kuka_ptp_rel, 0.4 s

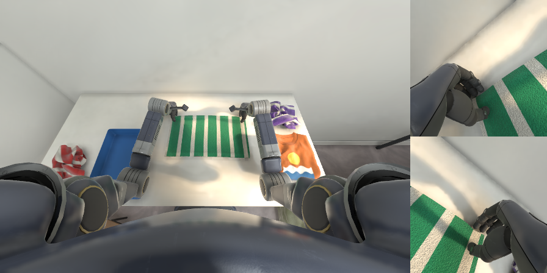R joints 19 22 -23 80 3 -65 8, 565 -213 16, -4 0 -100, 100 -6 -4, 28, tips 15 25 125, 21 67 126, 4 68 125, -12 69 121, -27 71 109. L joints 18 24 -30 78 4 -65 14, 573 176 16, -4 0 -100, -100 -1 4, 28, tips 15 -24 125, 21 -68 125, 4 -68 125, -13 -69 122, -27 -70 109. Torso joints 623. Base. Head 0 62. Camera 97 0 666, 47 0 -88, 0 -100 0

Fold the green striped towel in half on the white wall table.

R: PTP_REL {A1 0.22, A2 -0.91, A3 0.01, A4 1.07, A5 -0.24, A6 -0.23, A7 -0.17}
R: GRIP(11.3)
R: SET_thumb({thumb_x 0.1, thumb_y 6.4, thumb_z 0.1})
R: SET_index({index_x 0.0, index_y -9.2, index_z 0.2})
R: SET_middle({middle_x 0.0, middle_y -7.4, middle_z 0.1})
R: SET_ring({ring_x 0.0, ring_y -7.4, ring_z 0.0})
R: SET_little({little_x 0.0, little_y -7.4, little_z 0.0})
L: PTP_REL {A1 0.34, A2 -1.07, A3 -0.04, A4 1.16, A5 -0.38, A6 -0.20, A7 -0.19}
L: GRIP(13.9)
L: SET_thumb({thumb_x -0.1, thumb_y -5.5, thumb_z 0.2})
L: SET_index({index_x 0.0, index_y 7.2, index_z 0.1})
L: SET_middle({middle_x 0.0, middle_y 7.3, middle_z 0.1})
L: SET_ring({ring_x 0.0, ring_y 7.4, ring_z 0.1})
L: SET_little({little_x -0.2, little_y 7.4, little_z 0.1})
